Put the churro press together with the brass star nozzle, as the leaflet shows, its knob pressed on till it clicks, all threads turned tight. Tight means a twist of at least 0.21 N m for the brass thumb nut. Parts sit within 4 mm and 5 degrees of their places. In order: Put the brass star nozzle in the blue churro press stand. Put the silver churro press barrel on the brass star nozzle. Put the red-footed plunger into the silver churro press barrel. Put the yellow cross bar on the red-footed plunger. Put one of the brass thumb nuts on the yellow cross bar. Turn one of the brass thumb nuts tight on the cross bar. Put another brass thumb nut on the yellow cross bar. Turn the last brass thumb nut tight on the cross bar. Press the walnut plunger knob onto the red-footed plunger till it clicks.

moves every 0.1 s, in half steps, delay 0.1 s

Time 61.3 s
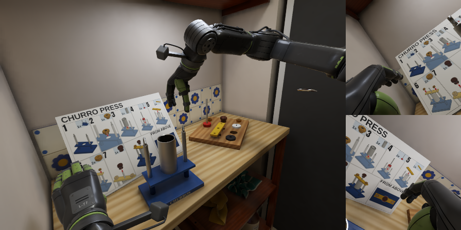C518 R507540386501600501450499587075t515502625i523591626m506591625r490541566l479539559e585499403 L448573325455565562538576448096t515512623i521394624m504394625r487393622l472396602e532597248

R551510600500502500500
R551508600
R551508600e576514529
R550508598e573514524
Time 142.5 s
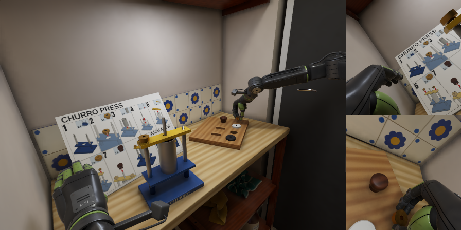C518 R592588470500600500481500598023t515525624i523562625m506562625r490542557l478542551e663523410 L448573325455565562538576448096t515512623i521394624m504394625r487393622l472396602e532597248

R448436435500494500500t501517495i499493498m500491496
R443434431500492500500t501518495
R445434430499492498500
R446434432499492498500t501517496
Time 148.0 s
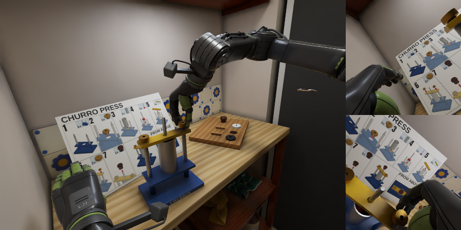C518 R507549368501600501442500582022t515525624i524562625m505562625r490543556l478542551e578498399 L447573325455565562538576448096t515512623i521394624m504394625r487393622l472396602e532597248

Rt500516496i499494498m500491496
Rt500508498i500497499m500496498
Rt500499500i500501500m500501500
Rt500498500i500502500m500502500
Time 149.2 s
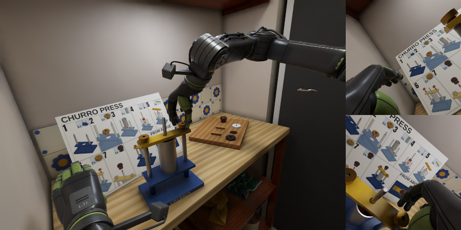C518 R505550366501600501442500582034t515522624i524571625m506572625r490540564l478540557e577498398 L448573325455565562538576448096t515512623i521394624m504394625r487393622l472396602e532597248

R512500477498500501500r500500502e497494495
R544498501l500500501
R562498529r500500501
R558500543m498493499
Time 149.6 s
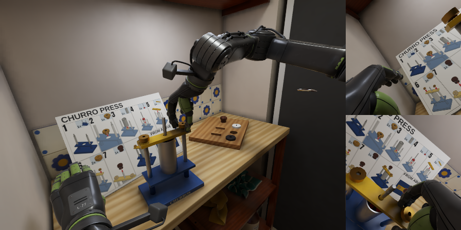C518 R507550363500600500442500582039t515522624i524571625m508580627r490540566l478540558e576498396 L447574324455565562538576448096t515512623i521394624m504394625r487393622l472396602e532597248

R538500543m498490498l501499501
R504498532i498492499m500497500
R475498521i499497500m501500500
R455500498i500499500m500501500
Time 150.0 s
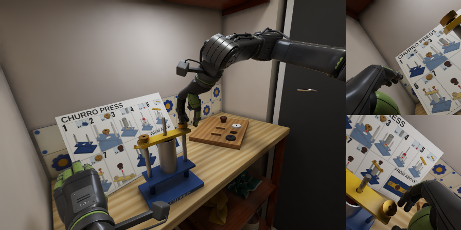C518 R512550372500600500442500582034t515522624i524571625m506570625r490540566l479539559e584499403 L448573325455565562538576448096t515512623i521394624m504394625r487393622l472396602e533597248

R444500474i500501500m500501500e453496462
R454498459
R476494456t505506500
R507496467
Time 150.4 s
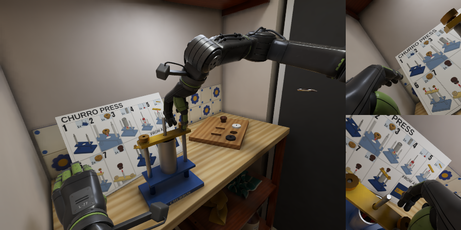C518 R502550366501600500442501582036t514520624i524571625m506571625r490540566l479539559e576499397 L447573325455565562538576448096t515512623i521394624m504394625r487393622l472396602e532597248

R530498481
R549498502
R561496528
R555498540m498493499
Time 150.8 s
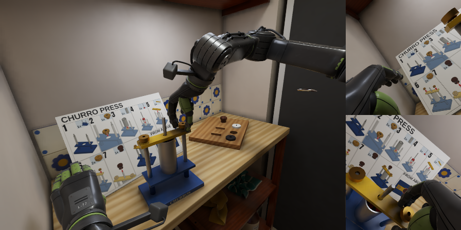C518 R508550364500600500442500582038t515523624i524572625m508580627r490540566l479539559e576498397 L447574325455565562538576448096t515512623i521394624m504394625r487393622l472396602e532597248

R535500542m499490498
R506500531i499492499m500497499
R477498520i500497500m501500500
R456498499i500499500m500502500e472498479
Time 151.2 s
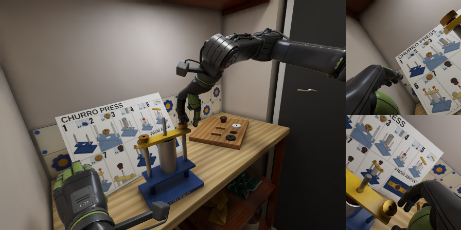C518 R512550372500600500442500582033t515523624i524571625m506570625r490540566l479539559e584499403 L448573325455565562538576448096t515512623i521394624m504394625r487393622l472396602e532597248

R442500475i500501500e454496464
R454498459
R476496456
R506498465
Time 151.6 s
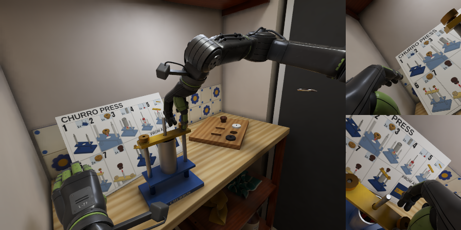C518 R502550366501600500442501582036t514521625i524571625m506572625r490540566l479539559e576499397 L447573325455565562538576448096t515512623i521394624m504394625r487393622l472396602e532597248

R529498479
R549496502
R561496528
R556500542m499492499
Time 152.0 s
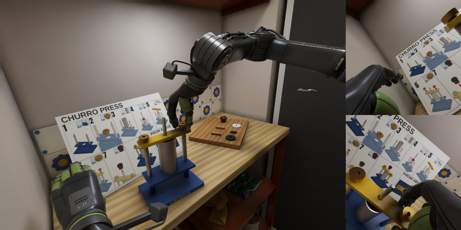C518 R508550364500600500442500582039t515522624i524572625m507580626r490540566l479539559e576498397 L447574325455565562538576448096t515512623i521394624m504394625r487393622l472396602e532597248

R535500542m499490499
R506498531i498492500m500497500e515498510
R477498520i499497500m500501500
R456500499i500499500
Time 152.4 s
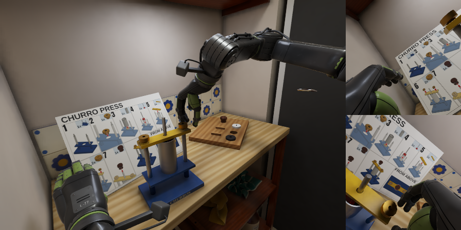C518 R512550372500600500442500582033t515523624i524571626m506570625r490540566l479539559e584499403 L448573325455564562538576448096t515512623i521394624m504394625r487393622l472396602e532597248

R442500475i500501500m500501500
R454498459
R476496456
R507498467
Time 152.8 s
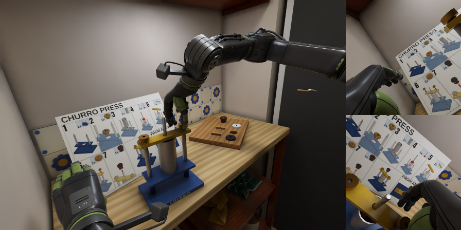C518 R502550366501600500442501582036t514521625i523571625m506571625r490540566l479539559e576499397 L447573325455565562538576448096t515512623i521394624m504394625r487393622l472396602e532597248

R529498479
R549496502e524492519
R561496528e545492535
R556500542m499493498e548498537
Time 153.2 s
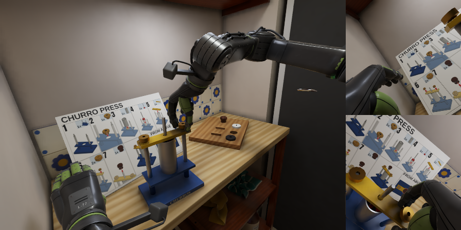C518 R508550364500600500442500582039t515522624i524572626m508580627r490540566l479539559e576498397 L447574325455565562538576448096t515512623i521394624m504394625r487393622l472396602e532597248

R535500542i499495499m499490498
R516498528i499492499m500498500
R502498512i500498500
hold
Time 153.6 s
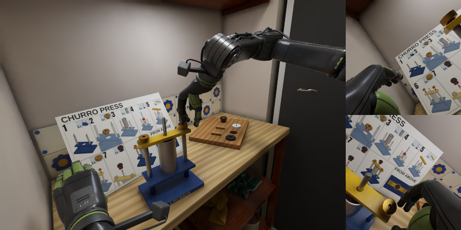C518 R514550371500600500442500582033t515523624i524571625m506570625r490540566l479539559e584498403 L448573325455565562538576448096t515512623i521394624m504394625r487393622l472396602e532597248

Ri500501500m500501500
hold
R493498504
R475498509501500502500
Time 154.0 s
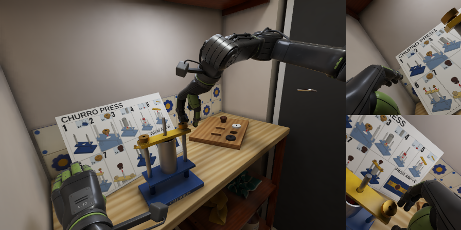C518 R513550371501600500442500582034t515523624i524571625m506571625r490540566l479539559e584498403 L447573325455565562538576448096t515512623i521394624m504394625r487393622l472396602e532597248

R457498497
R443498472
R453498457
R473498456t507507500
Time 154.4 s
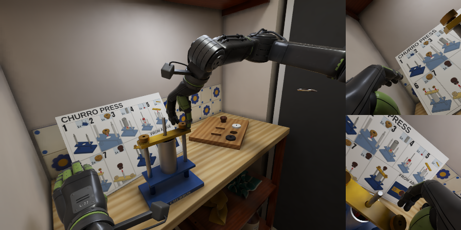C518 R504550368501600500442500582041t511516625i524571625m506571625r490540566l479539559e578499399 L448573325455565562538576448096t515512623i521394624m504394625r487393622l472396602e532597248

R504498466e487492484
R529496479t500501500e504488500
R551496501
R563498527
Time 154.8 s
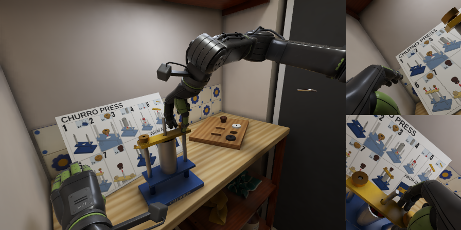C518 R505550362500600501442499582035t516522625i524571625m507573626r490540566l479539559e574498395 L447573325455565562538576448096t515512623i521394624m504394625r487393622l472396602e532597248

R555500540m499494499
R533500543499502498500m499491498
R504498532i498493499m500497499
R477498520m499500500
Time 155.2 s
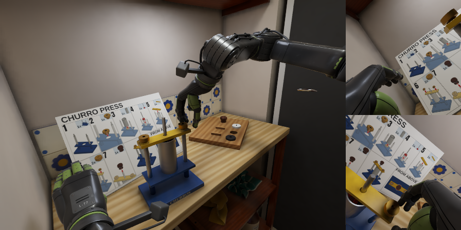C518 R513550371500600500443500582034t515522625i524572625m506570625r490540566l479539559e583499402 L448573325455565562538576448096t515512623i521394624m504394625r487393622l472396602e532597248

R455500498i500499500m500501500
R442500475e454498464
R452498460i500501500
R474496457t507508499
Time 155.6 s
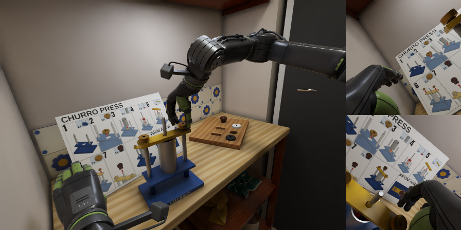C518 R503550368501600500443500582040t511516625i524571625m506571625r490540566l479539559e578499399 L448573325455565562538576448096t515512623i521394624m504394625r487393622l472396602e532597248

R507498467
R531496478t500501500
R549496502
R560498526
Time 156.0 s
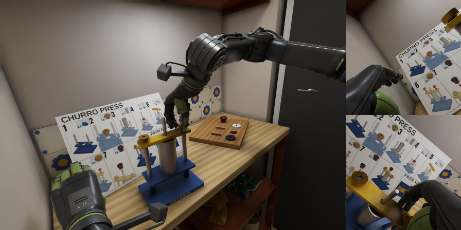C518 R505550362500600500443500582035t516523624i523572625m507573625r490540566l479539559e574499395 L447573325455565562538576448096t515512623i521394624m504394625r487393622l472396602e532597248

R556500542
R535500542m499491499
R505498534i499493500m500497500e518498513
R475498521m499500500
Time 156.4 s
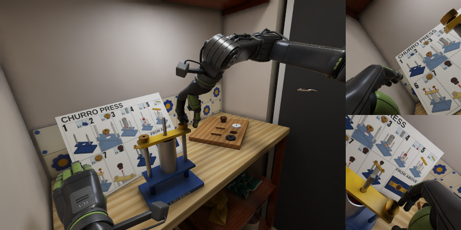C518 R513550371500600500443500582034t515522624i523572625m506570625r490540566l479539559e583499402 L448573325455565562538576448096t515512623i521394624m504394625r487393622l472396602e532597248

R455498498i500499500m500501500
R444500474
R454498459i500501500
R474496457t507507500
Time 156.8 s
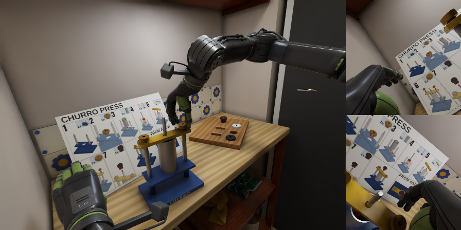C518 R504550368501600500443500582040t511516625i523571625m506571625r490540566l479539559e578499399 L448573325455565562538576448096t515512623i521394624m504394625r487393622l472396602e532597248

R504498466
R531498478t501501500
R551496501e525490520
R561496528e546492536
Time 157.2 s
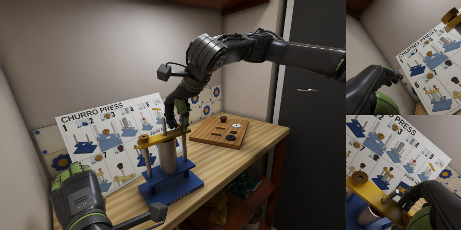C518 R505550362500600500443500582035t516522625i523571626m507574626r490540566l479539559e574499395 L447573325455565562538576448096t515512623i521394624m504394625r487393622l472396602e532597248

R556500542e549498539
R535500542m498491498
R504498532i499493499m499498500
R475498521
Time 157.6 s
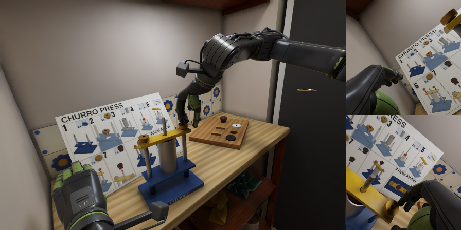C518 R513550371499600500443500582034t515522625i524572626m506570625r490540566l479539559e583498402 L448573325455565562538576448096t515512623i521394624m504394625r487393622l472396602e532597248

R455500498i500499500m501501500
R444500474i500501500
R454498459
R474496457t506507499
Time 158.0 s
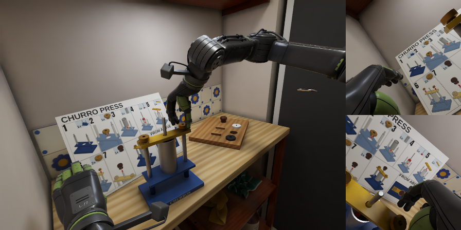C518 R504550368501600500443500582040t512516625i524571625m507571625r490540566l479539559e578500399 L448573325455565562538576448096t515512623i521394624m504394625r487393622l472396602e532597248

R504498466t502504499
R531498478t500501500e505490502
R549496502
R561496528
